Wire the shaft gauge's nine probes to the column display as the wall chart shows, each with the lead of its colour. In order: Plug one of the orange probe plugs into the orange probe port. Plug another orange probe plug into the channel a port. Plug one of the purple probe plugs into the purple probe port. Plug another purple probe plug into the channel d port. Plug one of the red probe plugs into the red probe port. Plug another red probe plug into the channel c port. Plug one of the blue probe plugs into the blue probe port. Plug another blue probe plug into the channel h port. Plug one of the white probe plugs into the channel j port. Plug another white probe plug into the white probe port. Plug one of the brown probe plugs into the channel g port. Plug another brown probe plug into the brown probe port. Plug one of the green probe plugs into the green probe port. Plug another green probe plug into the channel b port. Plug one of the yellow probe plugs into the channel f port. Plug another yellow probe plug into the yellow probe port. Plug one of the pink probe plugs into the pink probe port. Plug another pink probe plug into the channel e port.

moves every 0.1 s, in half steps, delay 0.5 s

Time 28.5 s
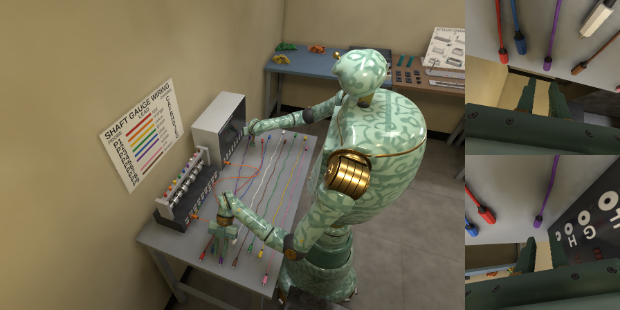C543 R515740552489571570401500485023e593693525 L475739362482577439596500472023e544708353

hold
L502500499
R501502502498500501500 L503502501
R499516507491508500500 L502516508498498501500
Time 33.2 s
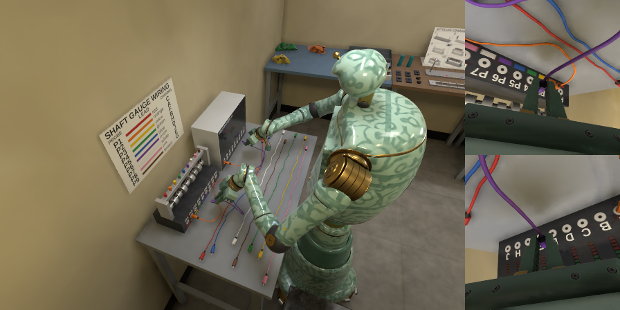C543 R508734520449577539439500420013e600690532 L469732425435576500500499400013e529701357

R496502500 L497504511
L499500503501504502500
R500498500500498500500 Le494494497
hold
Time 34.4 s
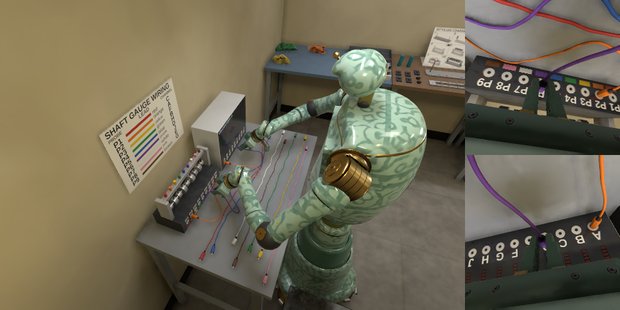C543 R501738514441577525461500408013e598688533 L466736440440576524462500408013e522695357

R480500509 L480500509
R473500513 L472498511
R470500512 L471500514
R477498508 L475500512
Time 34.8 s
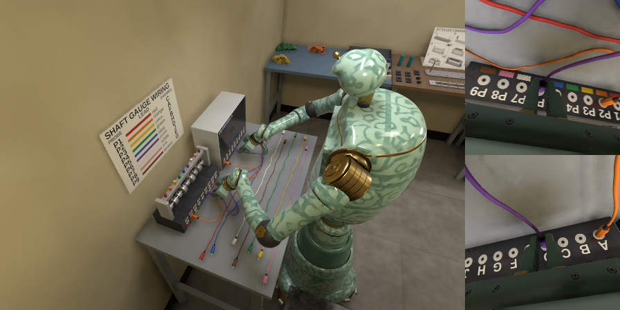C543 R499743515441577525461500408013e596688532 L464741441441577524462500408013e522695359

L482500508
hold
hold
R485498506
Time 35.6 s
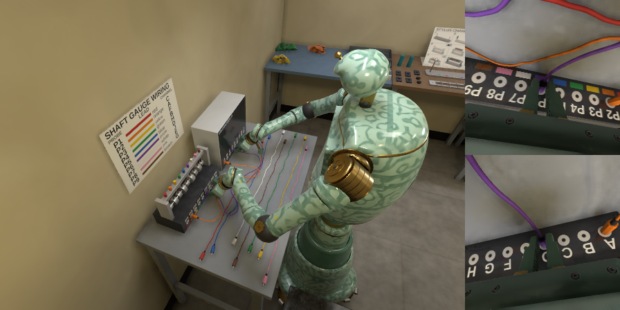C543 R494744517442577525461500408013e592688530 L460741443442578523462499408013e520694363

R493498504 L493500504
R504498500 L503500501
R506498499 L506498499
hold
R503498498
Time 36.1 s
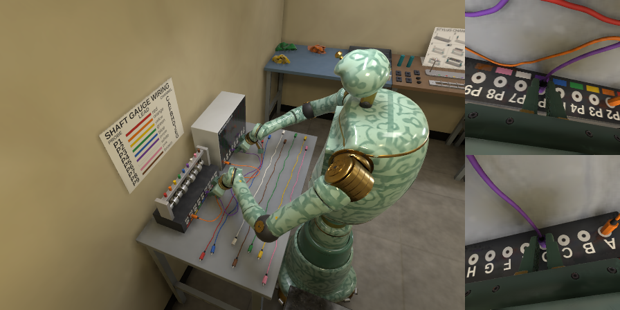C543 R494744517442578524461500408013e591687530 L460741443442578523462499408013e520694363

hold
R503498498500500500514 L504498500500500500515
R503498498500500500510 L504498500500500500510
hold
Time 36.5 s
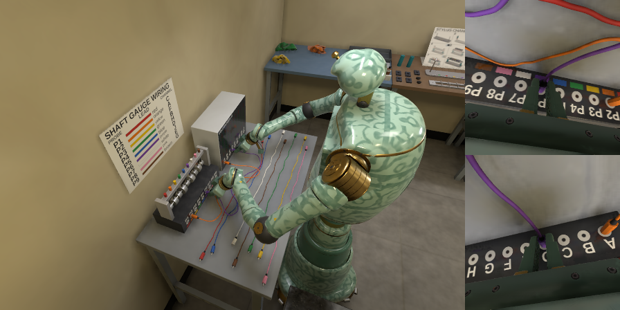C543 R494744517441577524461500408013e593688530 L460741443441577524462500408013e521695362

hold
R502498499 L501498497
R510482497 L509484495
R518468495500504500500 L516466491500498500500
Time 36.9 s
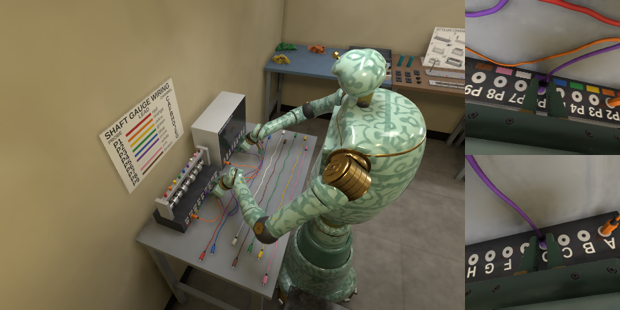C543 R494744517441577524461500408026e593688530 L460741443441577524462500408028e521695362

R523466496500518500500e505498504 L521458479500484500500
R529474502500532500500 L520460466500470500500
R533478509500538500500 L516468447500462500500e518516492
R537482518500540500500 L509474433500458500500e518514488
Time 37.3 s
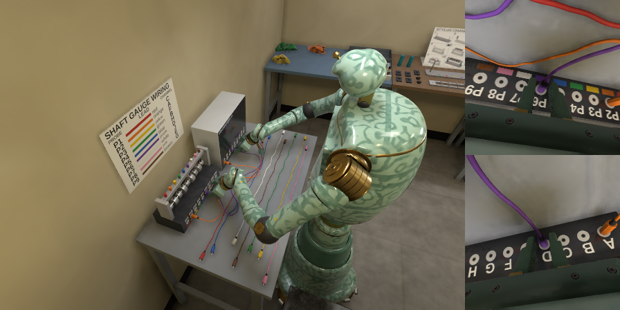C543 R494744517441577524461500408023e593688530 L461741443441577524462500408023e521695362

R540486523499542498500 L502482426498458501500e521514484
R541490528499542498500 L498488423498458501500e523516487
R540496530502542499500 L496492422498458501500e521516488
R539498533502542499500 L493496422498458501500
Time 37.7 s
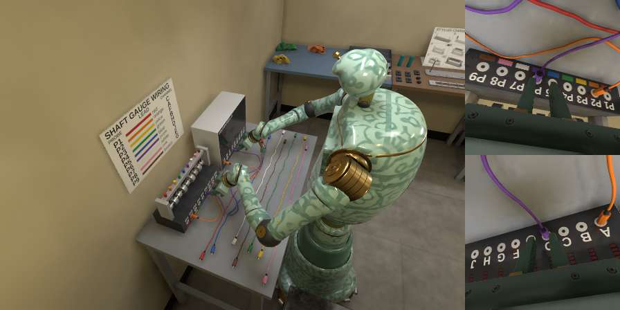C543 R499737517444577531451500413023e595688531 L465734438439577518471500404023e523696360

R538500531500542500500 L490498421498460501500
R538502531499542498500 L490500421498460501500
R539504533501542497500 L490502421498458501500
R537504534502542499500e500516479 L489506422500458500500e513508499
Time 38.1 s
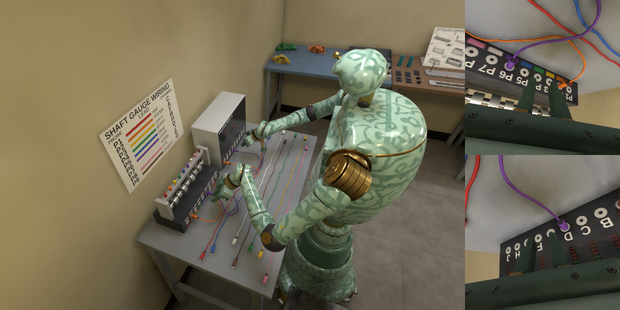C543 R507734521455577545428499430023e596692528 L466730424436577500500500400023e527699357

R537506534500540500500 L488508424500458500500e509504500
R537506534500540500500 L488508424498458501500e507504501
R536510532499542498500 L488510424498460501500
R536512532501542497500 L488514424498460501500
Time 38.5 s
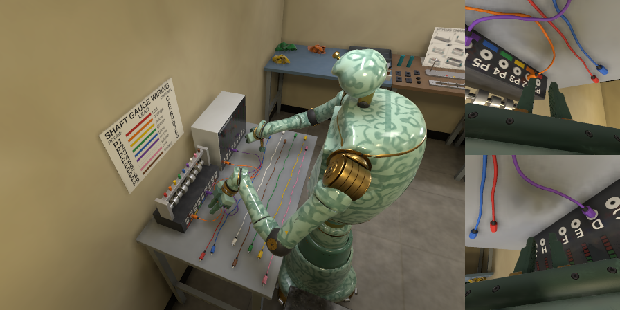C543 R514734528470577557411499454023e598696524 L464729408438577482528500404023e531702354

R534512532502540499500 L486516425500460500500
R534514532500540500500 L488520429499460498500
R533518530500540500500 L489524431497460499500e491496505
R529522527502540499500e484514459 L489528435498460501500
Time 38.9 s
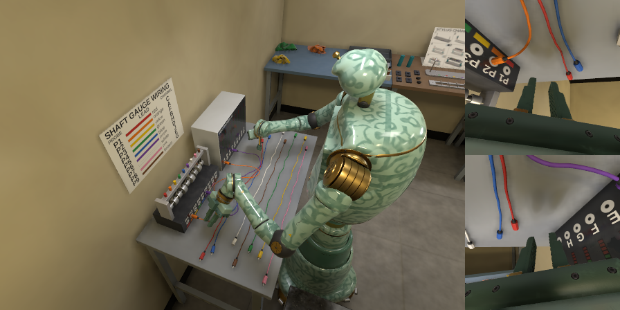C543 R522735535488577563402499481023e598699520 L461731392446577465555500417023e534703354

R521522518502538499500e476514452 L492528452499464503500
R514520508500532500500e473508456 L497526474500470500500
R506510503500518500500 L501516493500482500500
L500504500
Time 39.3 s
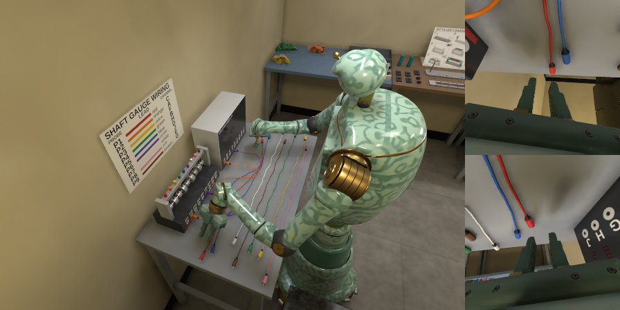C543 R529737541507577564401500511023e597702515 L458734376459577451577500436023e534704355

hold
L502498499500500500500
hold
hold
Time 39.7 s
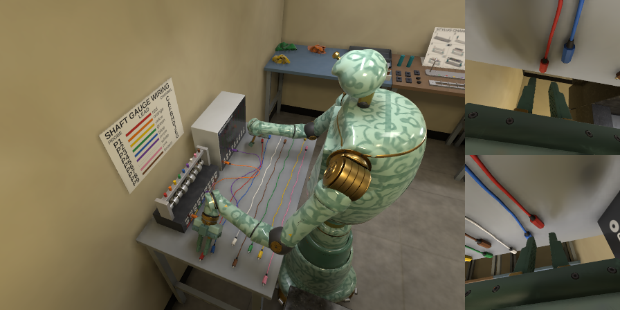C543 R533742546524577560407500537023e592704506 L456741366473577442591500458023e532703357

R501504497500488500500 L499504503
R502508495500476500500 L500510504
R502510495500470500500 L501512506
R499510494500470500500 L501512506
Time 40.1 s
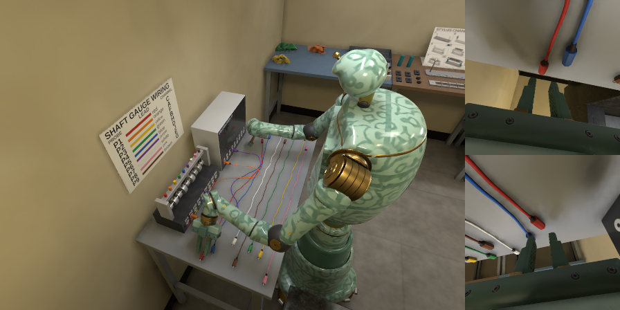C543 R533742546525577559408500539023e592704505 L456741366475577441592500461023e531703359

R499512494501470502500 L501514506500498500500
R500512496501472502500 L500516504
R501520497500482500500 L501520502
R500524500e506494515 L501524502
